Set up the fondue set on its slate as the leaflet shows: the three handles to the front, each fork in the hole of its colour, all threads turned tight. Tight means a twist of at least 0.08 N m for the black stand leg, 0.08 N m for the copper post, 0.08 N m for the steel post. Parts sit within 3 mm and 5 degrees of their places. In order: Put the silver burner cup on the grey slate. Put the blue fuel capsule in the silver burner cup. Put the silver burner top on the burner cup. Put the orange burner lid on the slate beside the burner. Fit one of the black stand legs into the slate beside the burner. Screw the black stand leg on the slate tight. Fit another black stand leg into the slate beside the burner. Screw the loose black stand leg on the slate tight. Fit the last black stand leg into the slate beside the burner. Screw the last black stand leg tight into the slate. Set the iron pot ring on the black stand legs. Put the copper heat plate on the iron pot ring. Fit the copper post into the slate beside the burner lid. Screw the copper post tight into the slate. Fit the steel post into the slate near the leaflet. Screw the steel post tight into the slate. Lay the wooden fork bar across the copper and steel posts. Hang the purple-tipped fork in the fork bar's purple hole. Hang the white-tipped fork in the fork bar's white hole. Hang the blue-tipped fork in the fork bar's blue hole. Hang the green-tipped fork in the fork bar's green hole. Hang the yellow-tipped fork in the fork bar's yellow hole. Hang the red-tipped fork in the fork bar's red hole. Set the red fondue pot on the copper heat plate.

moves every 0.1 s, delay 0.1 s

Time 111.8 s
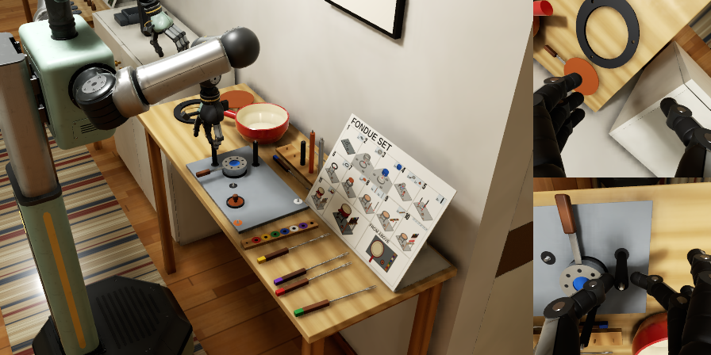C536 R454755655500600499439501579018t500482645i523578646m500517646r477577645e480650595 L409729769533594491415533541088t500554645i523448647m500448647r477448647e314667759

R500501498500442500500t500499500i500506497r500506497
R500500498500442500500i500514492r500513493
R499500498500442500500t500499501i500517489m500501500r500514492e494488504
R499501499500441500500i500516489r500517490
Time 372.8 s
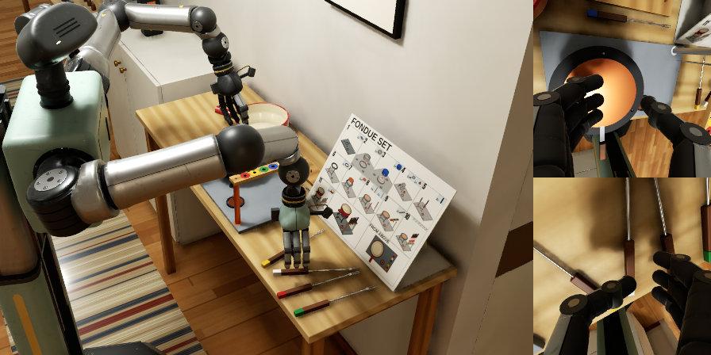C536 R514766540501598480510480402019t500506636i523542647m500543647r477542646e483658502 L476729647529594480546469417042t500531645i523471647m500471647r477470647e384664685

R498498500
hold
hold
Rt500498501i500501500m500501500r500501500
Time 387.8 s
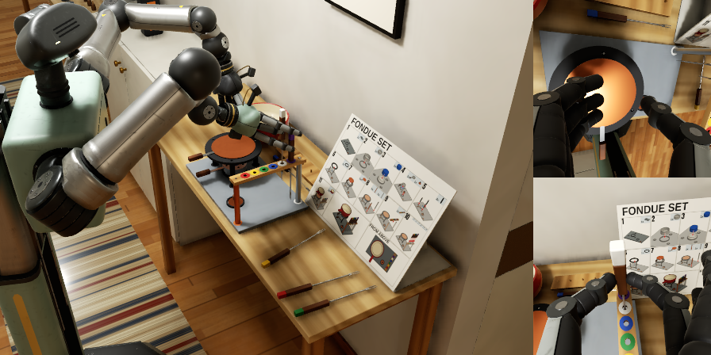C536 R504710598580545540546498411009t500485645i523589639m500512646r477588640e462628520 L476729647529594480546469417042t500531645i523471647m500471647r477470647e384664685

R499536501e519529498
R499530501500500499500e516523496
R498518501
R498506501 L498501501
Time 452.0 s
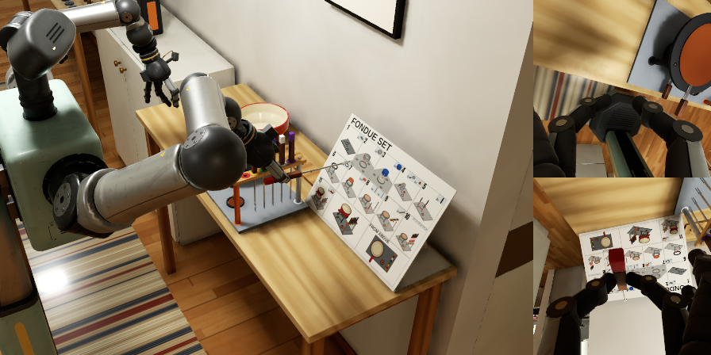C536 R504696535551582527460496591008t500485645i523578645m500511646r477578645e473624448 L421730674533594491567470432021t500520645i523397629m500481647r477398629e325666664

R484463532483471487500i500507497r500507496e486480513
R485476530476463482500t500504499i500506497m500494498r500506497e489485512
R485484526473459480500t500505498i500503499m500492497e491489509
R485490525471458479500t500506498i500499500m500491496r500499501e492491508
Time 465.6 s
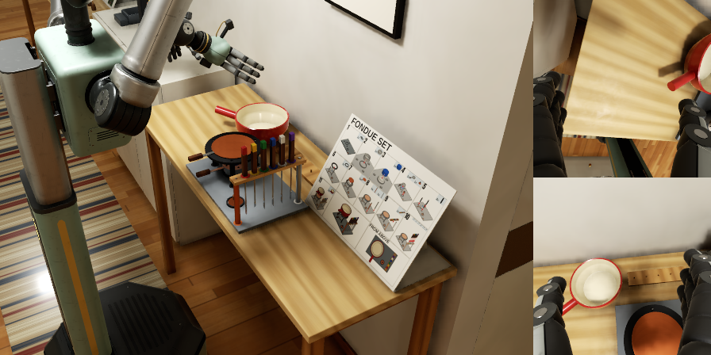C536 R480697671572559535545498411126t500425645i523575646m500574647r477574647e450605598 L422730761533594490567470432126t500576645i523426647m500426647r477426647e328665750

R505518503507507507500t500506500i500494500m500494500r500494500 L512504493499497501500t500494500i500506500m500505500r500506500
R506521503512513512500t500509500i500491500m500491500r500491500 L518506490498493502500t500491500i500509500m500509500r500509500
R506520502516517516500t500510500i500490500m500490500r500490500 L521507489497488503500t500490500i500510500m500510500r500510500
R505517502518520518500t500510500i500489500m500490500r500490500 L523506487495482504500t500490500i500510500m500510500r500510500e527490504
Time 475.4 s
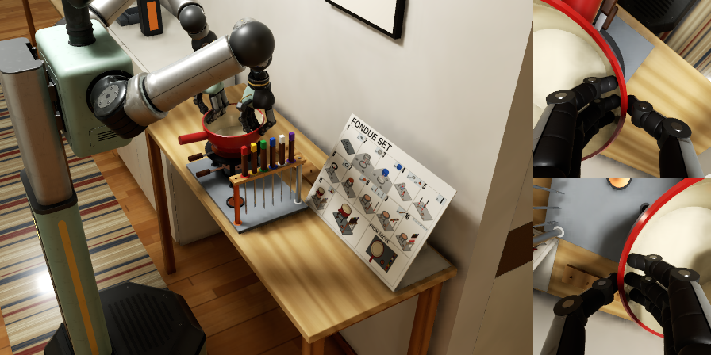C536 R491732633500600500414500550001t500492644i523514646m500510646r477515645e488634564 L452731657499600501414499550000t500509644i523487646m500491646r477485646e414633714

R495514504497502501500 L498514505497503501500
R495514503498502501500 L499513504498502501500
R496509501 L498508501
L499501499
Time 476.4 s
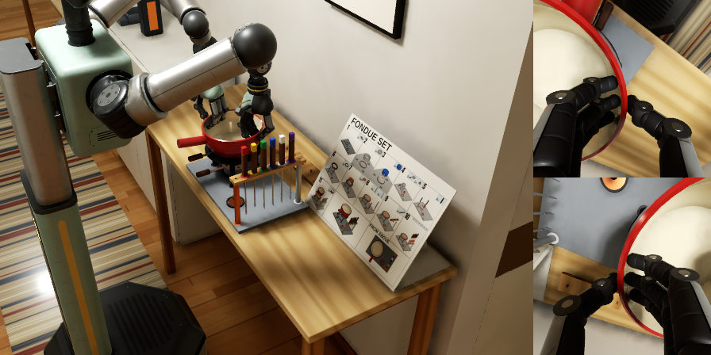C536 R489737634498600497415500553002t500491644i523514646m500511646r477515645e490637568 L452737659498600497415500553002t500510645i523486646m500491647r477484646e415638718

R498493500i500501500m500501500r500501500 L499492500t500501500i500499500m500499500r500499500e495492499
R498483500t500500499i500501500m500501500r500501500 L499483500t500500499i500499500m500499500r500499500e492488500
R497479500t500498499i500503500m500503500r500503500 L498479500t500502499i500497500m500497500r500497500e491487500
R496479499t500491499i500507500m500507500r500508500 L496478500t500508499i500493500m500492500r500493500e491487501
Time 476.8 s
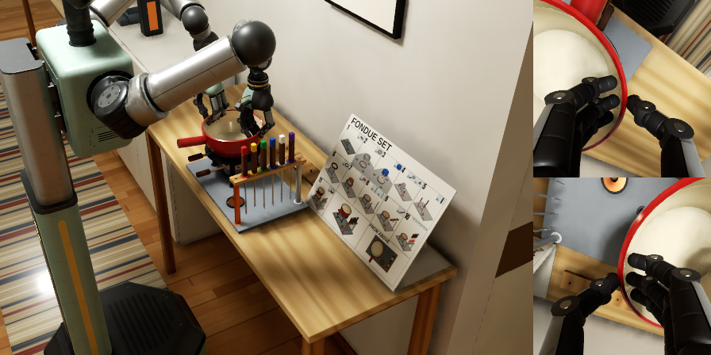C536 R489732634498600496415500553006t500488645i523516646m500512646r477516645e489635567 L452732659498600497415500553006t500513645i523485647m500489647r477483646e413635717

R494475493t500486500i500510500m500511500r500512501 L491474500500501500500t500512499i500490500m500489500r500489500e487485502
R492469489t500484501i500512500m500512500r500514501e488481486 L486469499t500514500i500488500m500487500r500487501e482482503
R489465485m500510500r500510501e480472483 L481465499500502500500t500511500m500490500e478480504
R487463483i500504500m500506500r500505500e478472482 L478463499i500496500m500493500r500495500e476480504
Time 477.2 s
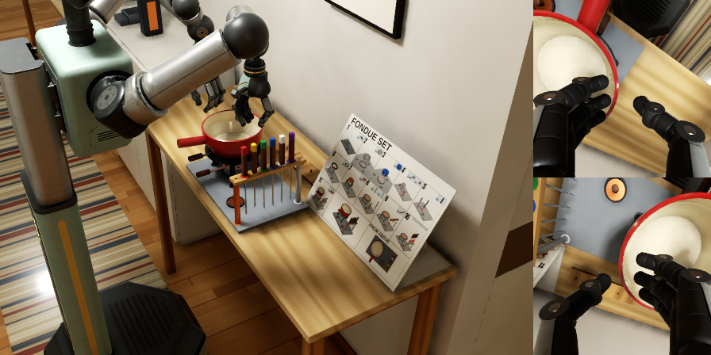C536 R487720631498600496415500553029t500476645i523526646m500523646r477528646e485629563 L448720658498600497416500554028t500524645i523475647m500478647r477472646e407629718

R488469485r500501500 L480469499500502500500r500499500e480484503
R491478489i500498500r500499500 L486479499i500501500r500501500e485489502
R497490495r500498500 L494490500r500502500
R500498499i500499500r500497500 Lr500503500
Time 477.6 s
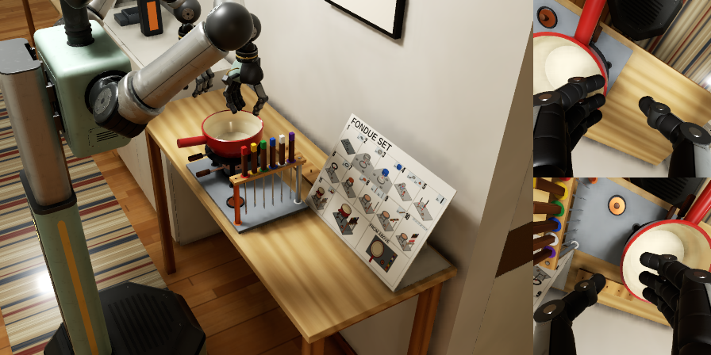C536 R483708625498600497415500553037t500472645i523528646m500527647r477531646e478620555 L440708658499600497417501556038t500529645i523472647m500473647r477470647e399622720

Rr500497500 Lr500503500
hold
Rr500498500
hold
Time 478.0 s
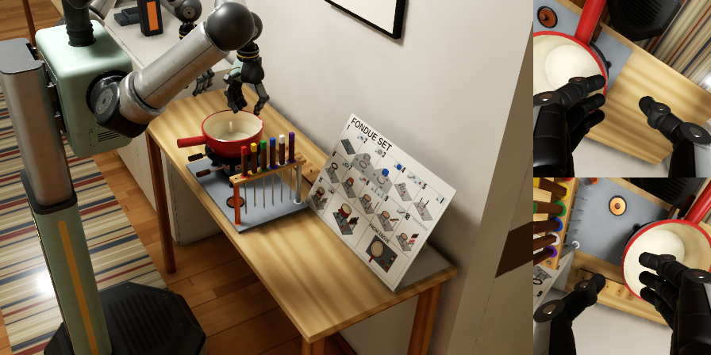C536 R483708625498600496415500553038t500472645i523527646m500527647r477528646e477620555 L441707658498600497417500556038t500529645i523473647m500473647r477472647e398621720

R497500500 L498501500
L498501500
hold
hold
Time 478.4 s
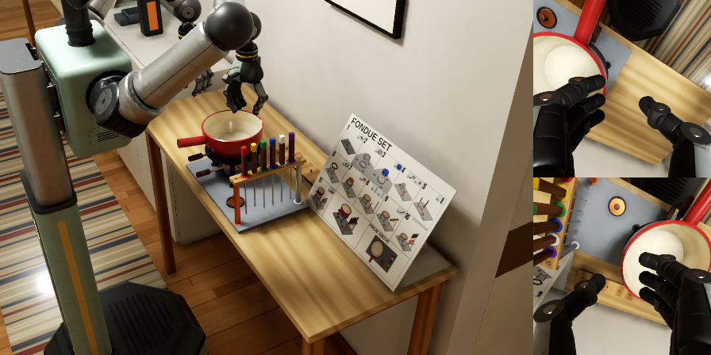C536 R483708625498600496415500553038t500472645i523527646m500527647r477527646e477620555 L440707658498600497417500556038t500529645i523473647m500473647r477473646e398621720

R498501500
hold
hold
hold
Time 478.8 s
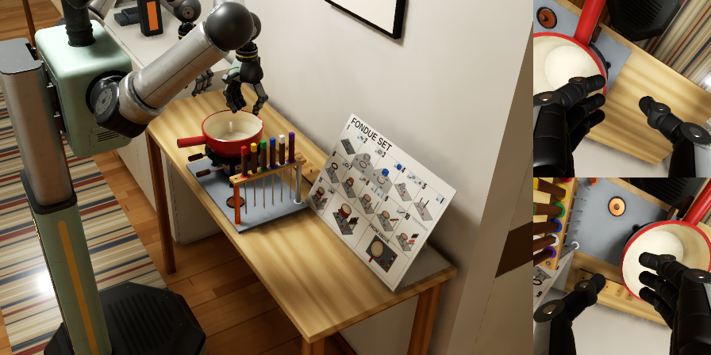C536 R482708625498600496415500553038t500472645i523527646m500527647r477527646e477620555 L440707658498600497417500556038t500529645i523473647m500473647r477473646e398621720

hold
hold
hold
hold
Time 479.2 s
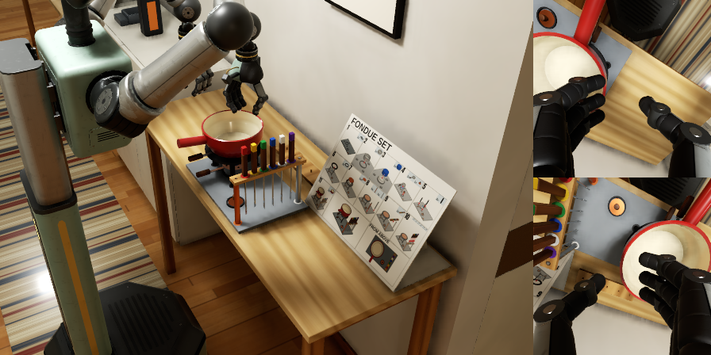C536 R482708625498600496415500553038t500472645i523527646m500527647r477527646e477620555 L440707658498600497417500556038t500529645i523473647m500473647r477473646e398621720

done
